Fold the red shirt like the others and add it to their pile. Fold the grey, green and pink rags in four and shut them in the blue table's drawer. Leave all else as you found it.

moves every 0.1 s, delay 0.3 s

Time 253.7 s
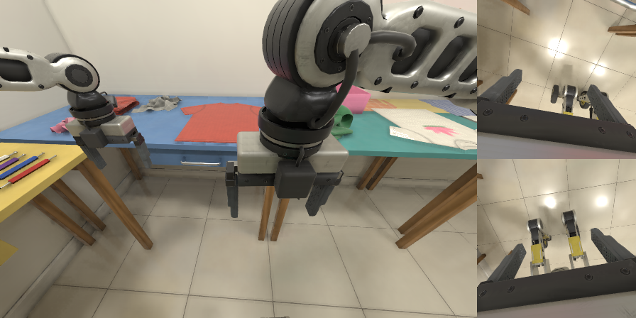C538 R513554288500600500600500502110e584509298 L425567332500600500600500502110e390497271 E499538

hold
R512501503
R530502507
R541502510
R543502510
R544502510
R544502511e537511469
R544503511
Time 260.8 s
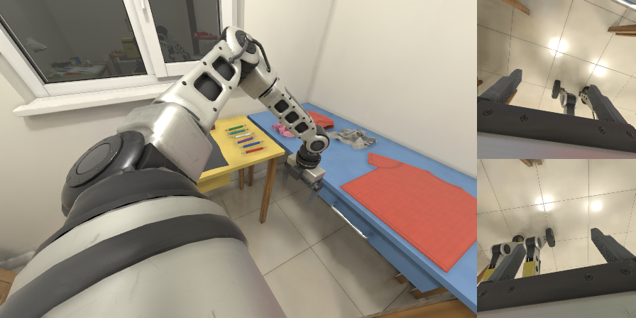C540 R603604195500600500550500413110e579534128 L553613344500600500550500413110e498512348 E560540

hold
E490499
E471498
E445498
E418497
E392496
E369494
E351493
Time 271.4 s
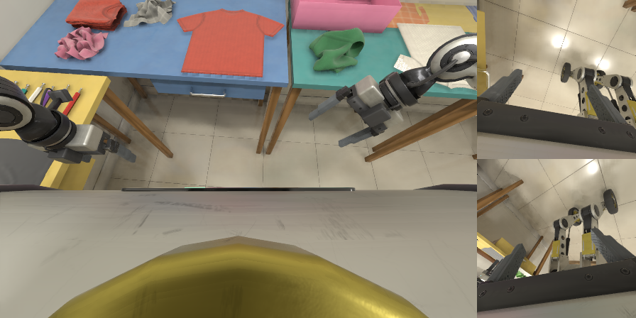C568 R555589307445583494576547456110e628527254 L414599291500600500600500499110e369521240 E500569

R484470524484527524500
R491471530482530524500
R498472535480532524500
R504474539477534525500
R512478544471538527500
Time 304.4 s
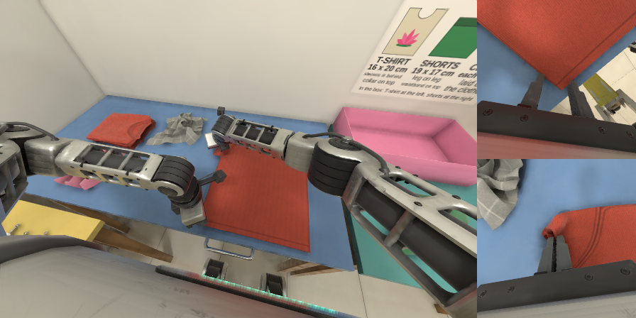C551 R480620366482584551594500533004e542555292 L472618292505600500535498406041e398553299 E512552

L499500498498484502500
L499500497498484502500
L499500497498484502500
L499500498498485502500
L499500498498485503500
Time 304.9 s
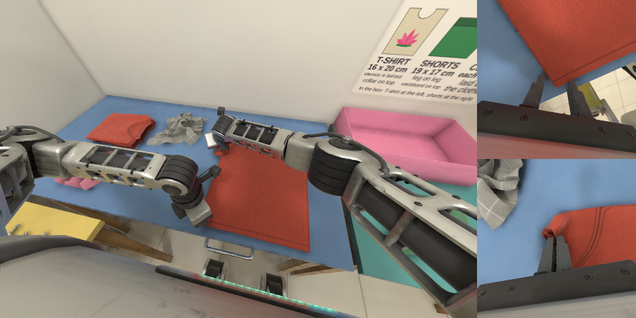C551 R480620366482584551594500533004e543555292 L472618291501600496562496421038e400555299 E512552

L499500498498484503500
L499500497498484502500
L499500497498484502500
L499500497498484502500
L500500497497485502500
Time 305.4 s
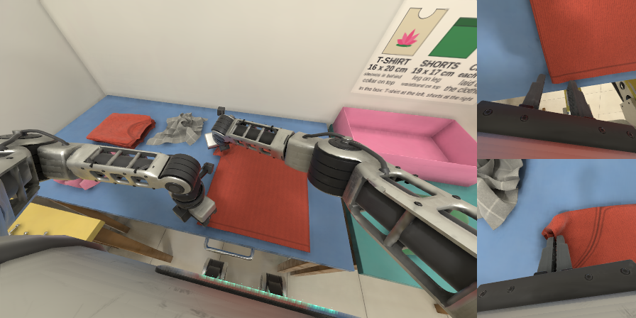C551 R480620366482584551594500533004e543555292 L471618289498600493582497443038e401557299 E512552

L500500497497485502500e501500501
L500500498498485502500
L500500499499491502500
L499500500500497501500
L500500500
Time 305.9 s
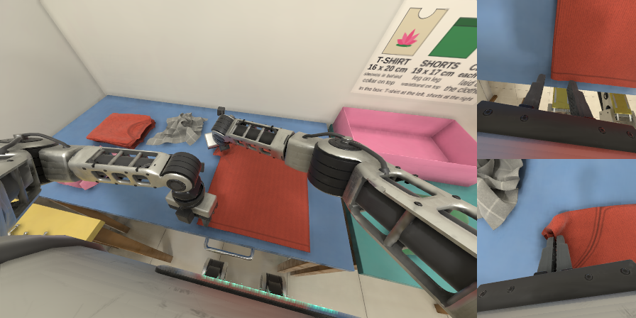C551 R480620366482584551594500533004e543555292 L471617288497599487596499470038e401558298 E512552

hold
hold
hold
L499505503503500499500
L498510506505500499500
L498512504
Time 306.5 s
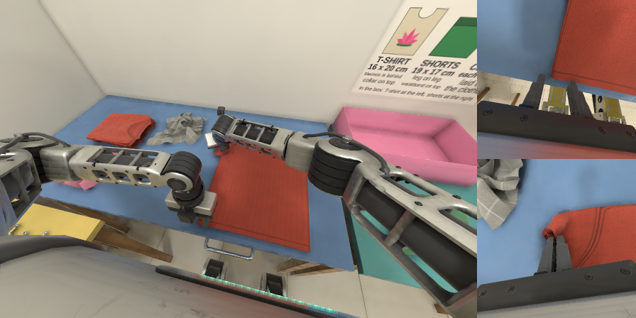C551 R480620366482584551594500533004e543555292 L471617287497599486598500479038e401559298 E512552

L500511502501500500492
L502506500
L503502499501500500484
L503502499
L504502499500500500492
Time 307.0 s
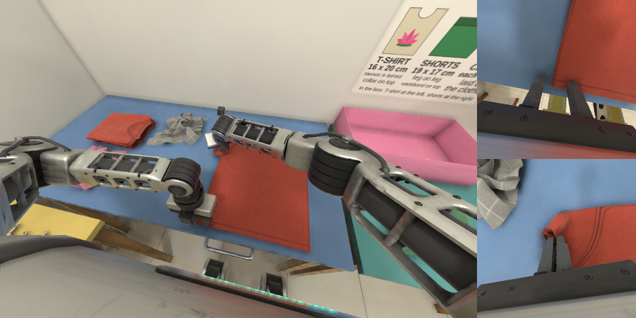C551 R480620366482584551594500533004e543555292 L470622289498600491598500479038e400560297 E512552

L504502499
L504502498499500500493
L506502498499500500493
L506502498
L504502499
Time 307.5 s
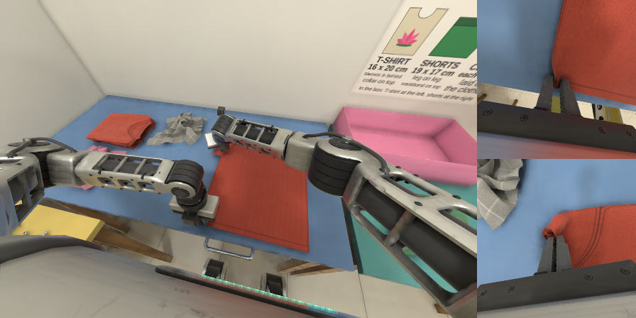C551 R480620366482584551594500533004e543555292 L472622289498600492598500479013e402561298 E512552

hold
hold
R502492500498503502500 L501497499500500502500
R504484500497507504500 L502492499500500503500
R508481499496509505500 L504489499500500504500
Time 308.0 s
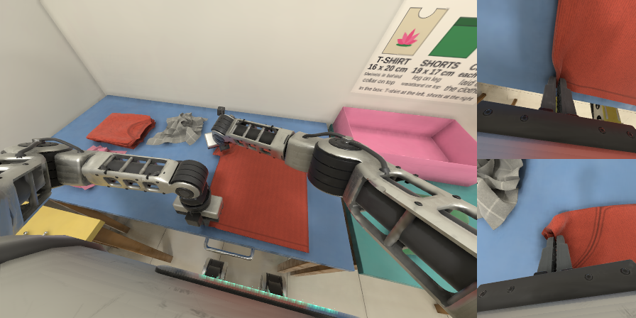C551 R480620366482584551594500533004e543555292 L475622288498600491598500479005e404562298 E512552

R511481498495509505500 L504489498500500504500
R514483498495509505500 L506489498499500504500
R516484498496509505500 L508490498499500504500
R519486497497508505500 L510491498500500503500
R522487495497508505500 L511492497500500503500
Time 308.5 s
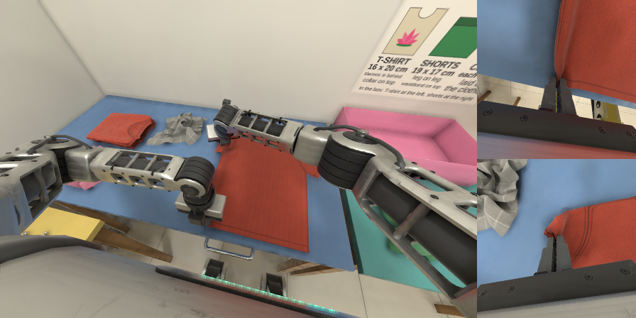C551 R484612365482586548597508522004e548552293 L476618288493599491598505479005e408563301 E512552

R524489495496508506500e528496499 L512493497500500504500e522496514
R526492495496508506500e528496498 L513495497500500504500e524490517
R527495495497509505500 L514496497500500503500e524489515
R527496495497509506500 L514497496499500503500e524490514
R527498494497508506500 L513498496499500504500e525490513
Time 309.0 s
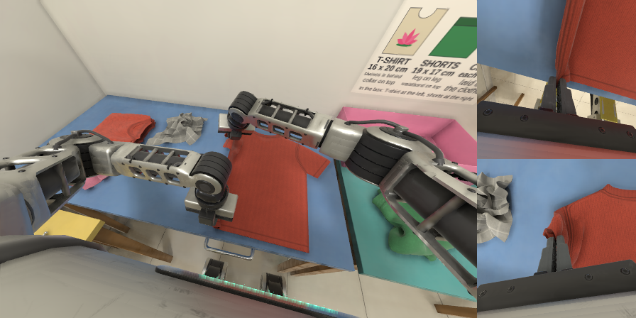C551 R494604363481587546598519505004e562550294 L481613286486599491597512479005e419563307 E512552

R528502494498508506500 L513499496500500504500e525490511
R527504495498508506500 L513501497500500503500e523494507
R526506495498508506500 L513503497500499503500
R524509495498508506500 L512504497499499504500
R523511495499508506500 L511505497499500504500e520498503
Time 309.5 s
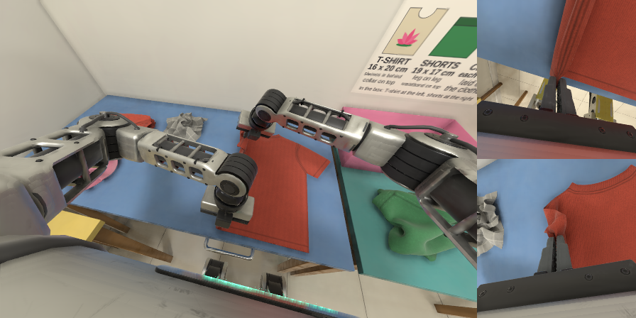C552 R508603360479587544595528490004e577551290 L488612284480598490596518479005e432557314 E512552

R520513496499508506500 L510506497500500503500e519495503
R517515496499508506500 L509507498500500503500e517497502
R514516497499508506500 L507508499500500503500e515500500
R512517498500508507500 L506509499500500503500
R509519498500508507500 L504509499500500503500
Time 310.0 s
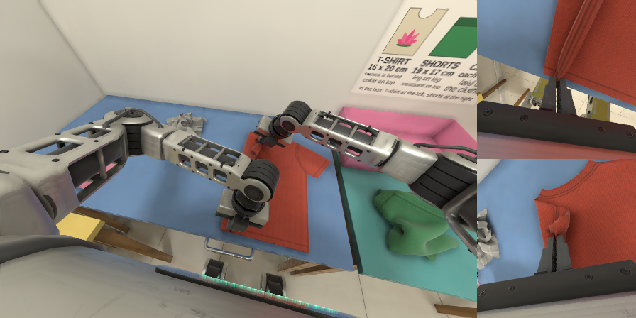C551 R521607357476586546589539475004e588556283 L495614283473596490595524479005e443557316 E512552

R505519498500507506500 L502509499500500503500
R502511500500504503500 L501506500500500502500
hold
hold
hold
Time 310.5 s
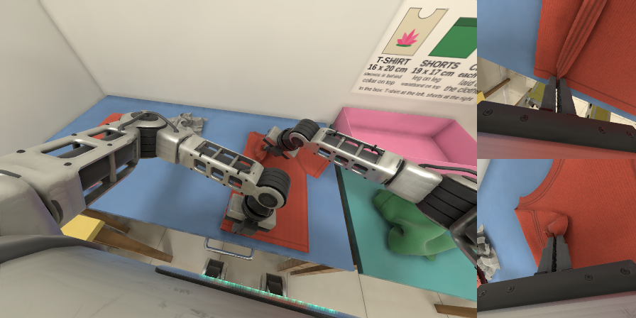C551 R528618356472582549578550461004e592563276 L498619282467594490593530479005e450558315 E512552

hold
R502500499498500497511 L502499499499499497509
R504499498497500493525 L504498499498499495522
R504498498496500492500 L504498499498500494500
R504497498496500492500 L504498499499500493500
R508499495495500490500 L506498499499500493500
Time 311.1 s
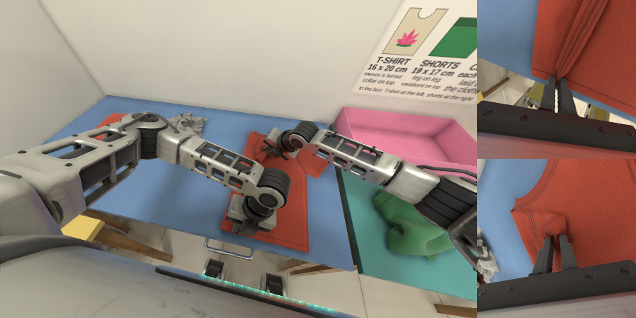C551 R529618356474584548579547460027e592563277 L499619282469594489594528480022e449559315 E512552

R511500492494500489500 L508499499499500493500
R513500491494500488500 L509500498499500493500
R513501491494500488500 L508499498498500493500
R513501491494500488500e496490507 L507499499498500493500
R513499490494500489504 L508498499499500494505
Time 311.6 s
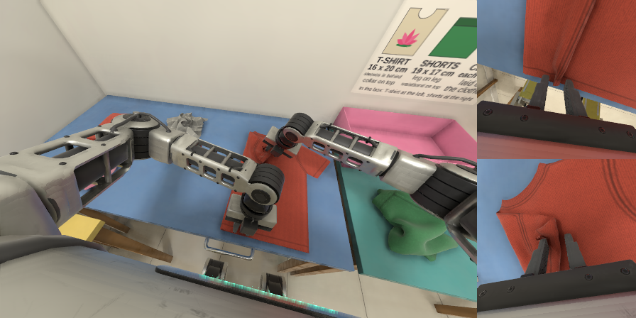C551 R533618353491591540585528456029e589559280 L502618281481597486597515479027e445559315 E512552

R512491491494498492500 L509492500499500495500
R511483492494495495503 L510485502499500496506
R511479493495494496500 L509481504499500496500
R512480490495495496500 L507482506500500497500
R518487480494495498500 L495487512501500498500
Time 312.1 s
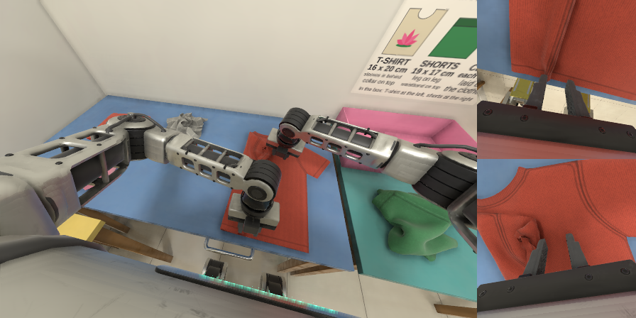C551 R540615348507595529590506457036e588555283 L506616281492598484598504479037e443559315 E512552

R525494470494496501500 L483492519503500499500
R529498465494496502500 L478495523504500499500
R529498464494496502500e532494474 L477495523504500499500
R529499464494497502500e531492472 L476495523504500499500
R529499464494497501500 L477495523504500500500
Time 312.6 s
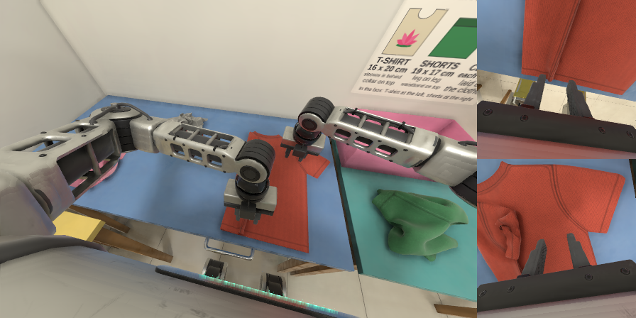C551 R550608337508598520594500465036e598550279 L504609288497599486598500479036e438555316 E512552

R529498464494496501500 L477495523503500500500
R529498464494496502500 L477495523503500499500
R529498464494496502500 L477495523504500499500
R529498464494496502500 L477494523504500500500e475486493
R529498464494497501500 L477494523504500500500
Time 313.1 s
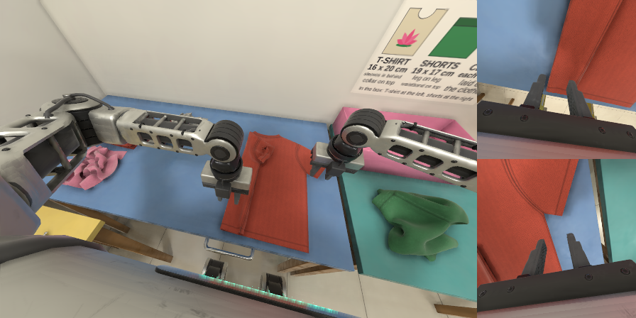C551 R566607317503599511596500472036e614546263 L491606300499600493598500479036e422549315 E512552

R527498467495497501500 L478495522504500500500
R516499480496498501500 L486497513
R506500493
R501500500 L500501501500500500500
hold
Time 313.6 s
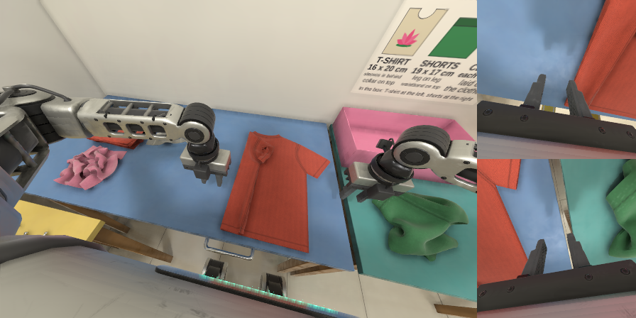C551 R581606298500600501598500478036e624541243 L479603312500600500598500479036e408543310 E512552

hold
hold
R493503495 L519500507503503499500
R486506489499500500500 L538501513507506497500
R484508487498500501500 L545502516508507497500
R484507487498500501500 L544502516508506497500
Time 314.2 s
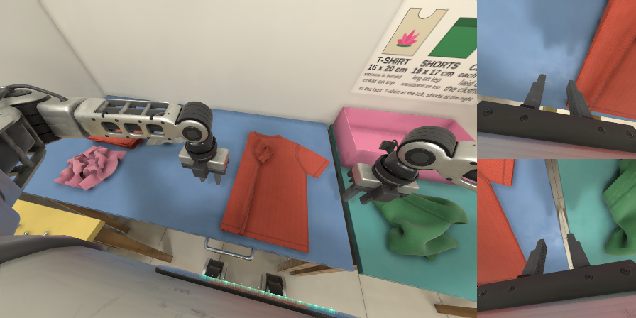C551 R581605298500600500598500478036e625541241 L479603313500600500598500479036e407543310 E512552

R483506487498500500500 L545501516508507497500e537500513
R484506486498500500500 L545501515508507496500
R484507486498500501500 L544501515508507496500
R484507487498500501500 L544501515508507497500
R483506487498500500500e497503508 L545501515508507497500
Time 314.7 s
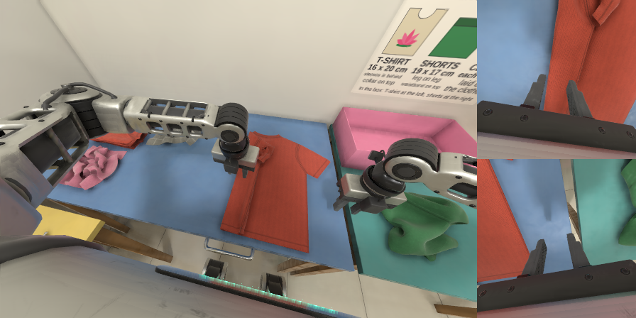C551 R574609292499600498598500478036e624543243 L499604320505599512595499468036e427545317 E512552

R484506487498500500500 L545501515509507496500
R484506487498500501500 L544501516509507496500
R484507487498500501500 L544502515508507496500
R485506489 L542506511507507496500e531501496
R487505490 L539510507506507496500
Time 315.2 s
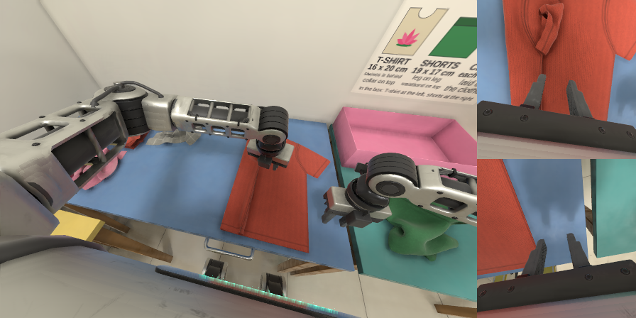C551 R564612284499600494598500478036e622546246 L526604329514595526589499455036e447546319 E512552

R488504490 L537511505506508495500
R488504489 L537512505505508495500
R489505490 L537513505505508495500
R489505491 L538513505506508495500
R488505490 L537513504506508495500
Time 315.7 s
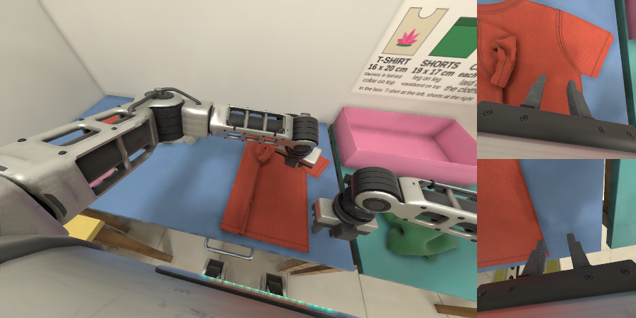C551 R556615278498600492598500478036e620550249 L549608334525590535582500443036e464548317 E512552

R488504490 L537512504506507495497e528505485
R488504490 L537512504505507495497
R489505491 L535512505505507496500
R493508494 L521513503503505497500
R498510498 L507512501
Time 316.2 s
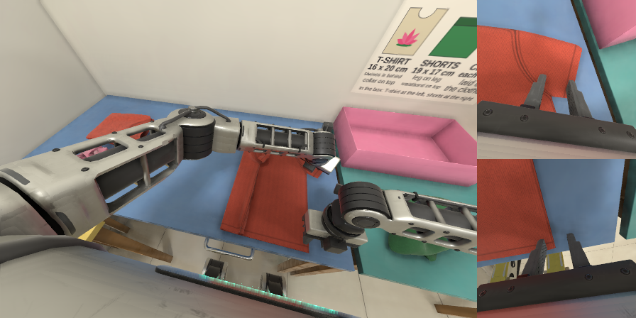C551 R550618273498600492598500478036e617554251 L567614336537584539574500432036e479552309 E512552

R500509500 L500510500
R500506501500500500494 L499506500500500500494
R498503501 L499503501
R497503501500500500490 L498503502500500500493
R497503501 L496503503
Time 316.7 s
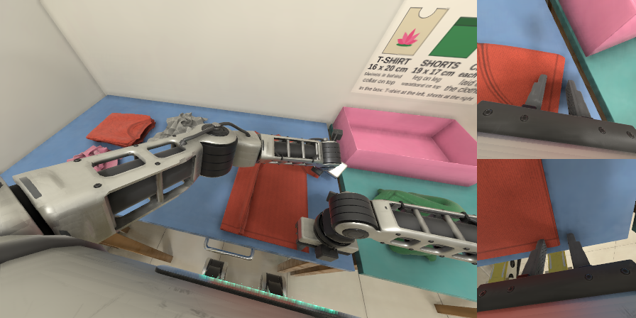C551 R546622270498600492598500478036e615558252 L579621337544580540568500426033e487556302 E512552

R497503501499500500493 L496503504499499500494
R496503501 L495503504
R496503501500500499493 L495503504500500501493
R494503501500500499493 L494503505500500501493
R494503501499500500495 L495503505499500500495
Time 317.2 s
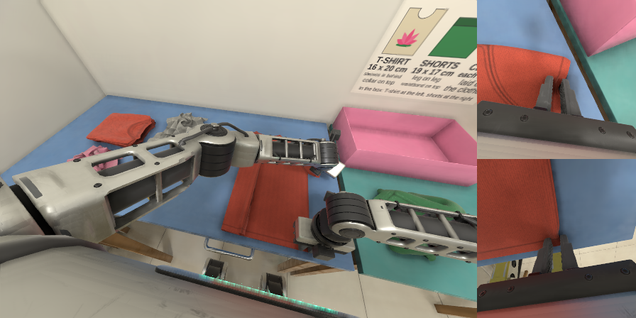C551 R545622271497600492598501479014e615559253 L579621338545580541568500426014e487556303 E512552

R496503501 L496503505
L497503503
L498503502500499501500
hold
hold
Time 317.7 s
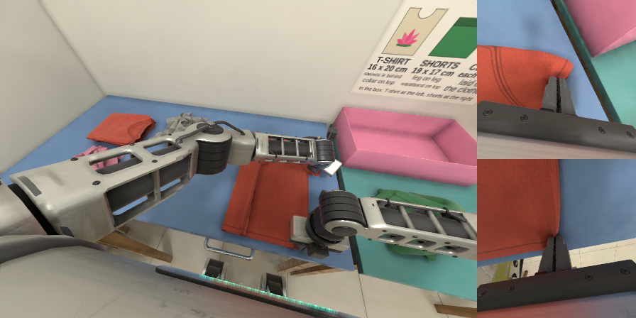C551 R542622271498600492598500479002e612560256 L577621340545580540567499426003e485556304 E512552

hold
hold
R499498500499500499500 L496493502497496500500
R498493500498500497500 L493484503494492499500
R496490501498500496500 L491478503493491498500
R495490501499500497500 L489479502493491498500e489487512
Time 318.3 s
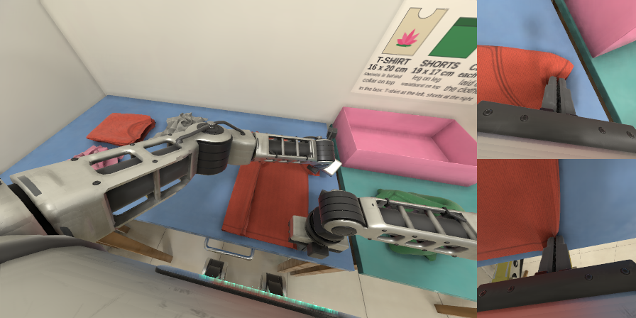C551 R542622271498600492598500479002e612560256 L577621340545580541568500426003e485556304 E512552

R494491501499500497500 L485480504494492498500e485488513
R493491501498500497500 L483483505494492498500
R495494501 L488490503496495499500
R498498500 L496497501
hold
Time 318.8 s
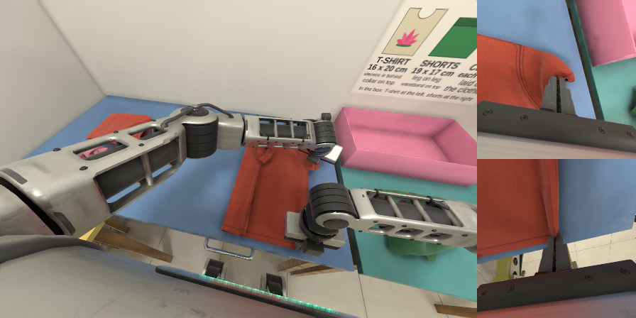C551 R540617271504599489598494479002e608561261 L570610342541583538579489439003e479551309 E512552

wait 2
L500500500
hold
R497499501500500499500 L493496502498497499500
R492496502499500498500 L482490505495494498500
R488493502498500497500 L474487507494492497500
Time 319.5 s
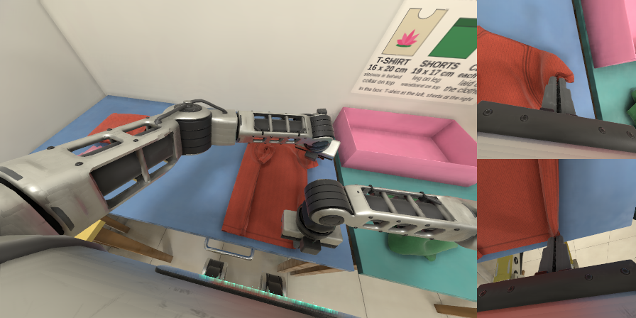C551 R539616272505599488597492479002e607561264 L568608342540584537580487442003e476550311 E512552

R487494502498500496500 L471488507494492497500
R487495503499500496500 L470490507494492497500
R487496503498500497500e482497519 L469492507494492496500e468498508
R486498503498500497500e483491521 L468496507494492496500e468499506
R486499503498501497500e482489521 L468499508494492496500e468502504
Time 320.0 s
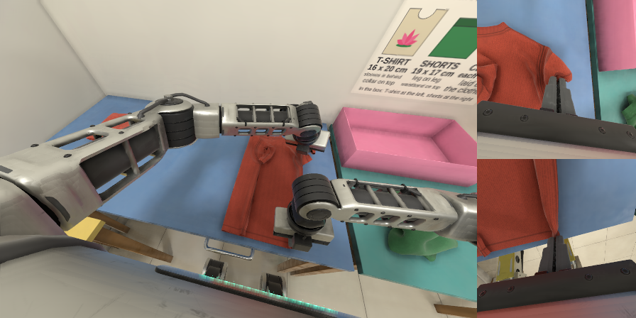C551 R534614272509599486597488479002e601562269 L558603345539585535585480452003e466550315 E512552

R486500502498501497500e482488520 L468502507494492496500
R487502502499500497500e481492516 L469504507495492496500
R487503503499500497500 L472506507495492496500
R488504502498500497500 L474510506495492496500
R489505502498500497500 L476513505496492495500
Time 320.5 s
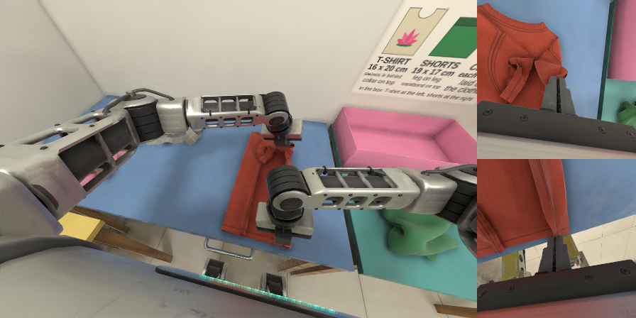C551 R528613274514597483596482479002e591558280 L543601349541586532589470467003e448550318 E512552

R490506502499500497500e485499508 L478514505496492495500
R492507501499500497500e486496508 L481516505496493495500
R494508501498500497500e488496507 L485518503496493495500
R496509502498501497500e489498505 L489519502496493495500
R497510501499501497500 L493520502497493495500
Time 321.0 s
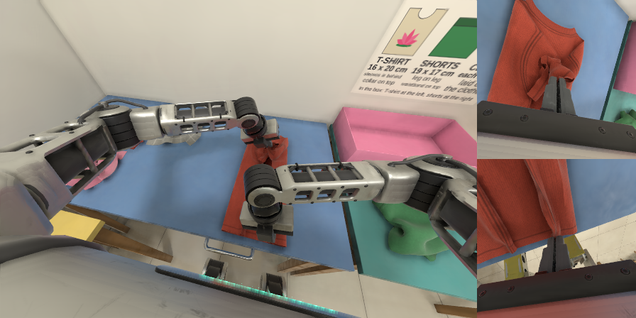C551 R520615275521596480595475479002e581558285 L527607352543585530590459485003e434554316 E512552

R498507500499500498500 L496515501498494496500
R500503500 L498507500
hold
hold
hold
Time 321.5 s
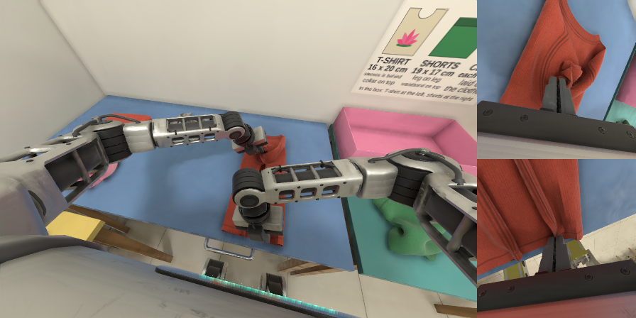C551 R518620276525594477593470479002e576558288 L522616353547583530587451498003e429560312 E512552

L500500501
L500500504500498500500
L499500507500496499500
L499500508500495500500
L499500509500495500500
L499499509500496500500
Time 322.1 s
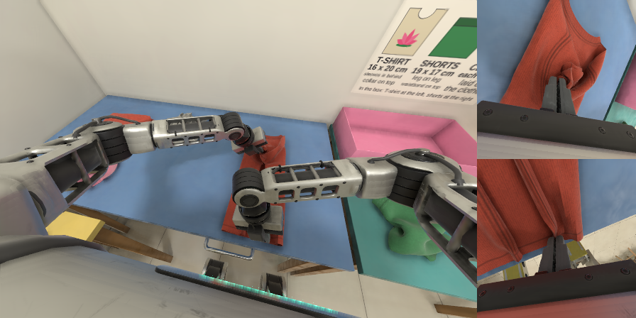C551 R518620276526594477593469480002e576558288 L521617354547583531587451500003e429561312 E512552

L498500509500496500500
L498499510500495500500
L499500509500495500500
L499500505
L500500502
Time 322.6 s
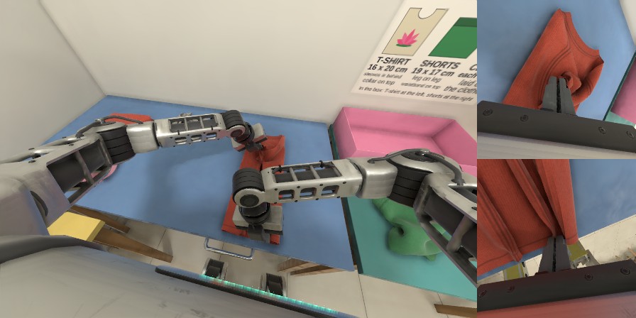C551 R518620276526594477593469480002e576558287 L521616359544582535586450508003e430561312 E512552

hold
hold
R502497499501500502500 L506492493501504503500
R505493499502500503500 L513485487501509506500e509487508
R507492498502500504500 L516482484501511508500
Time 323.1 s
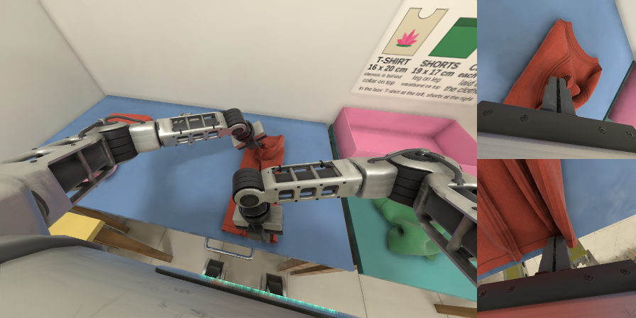C551 R518620276526594477593469480002e576558288 L520616361543583537586450511003e431561312 E512552

R507493498502500504500 L516482484501511508500
R507493499502499504500 L516483484501510508500
R507492499503499504500 L516483485502510508500
R509493498502500504500 L520484488504511508500
R511495497501500504500 L525486491505511508500
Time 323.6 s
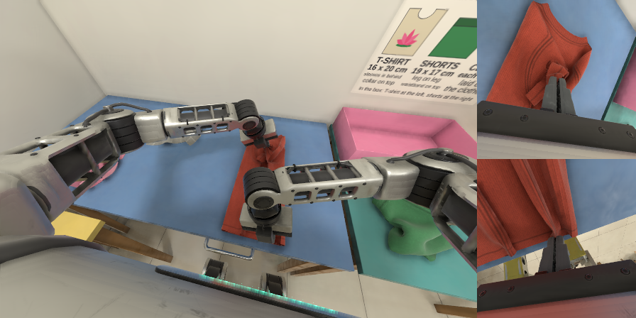C551 R521616275520596480595476479002e581556286 L527608354539587532592461495003e436556316 E512552

R513496498502500504500 L527487494506510508500
R513496498502500505500 L527487494506510508500
R512496497501500505500 L527487494507510508500
R512496497501500504500 L527488494507511507500e531484500
R514499497502500505500 L530496493507511507500
